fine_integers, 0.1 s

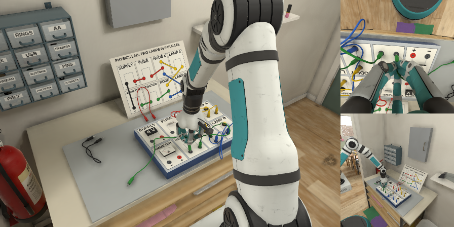R 515 -173 114, 0 0 -100, 75 66 0, 4, tips 0 -10 148, 11 -4 148, 5 7 146, -7 9 148, -10 -2 147. Base. Camera -35 255 811, 66 -41 -63, -52 -85 1
51542,-17345,11442,-12872,-28641,-39,359,0,-988,14771,1139,-351,14813,454,703,14616,-655,901,14761,-951,-198,14705,0,0,0

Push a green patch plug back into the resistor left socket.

51493,-17318,11062,-12865,-28632,-40,0,0,-589,14568,599,-169,14555,320,537,14517,-373,478,14515,-541,-215,14534,-9,0,-2
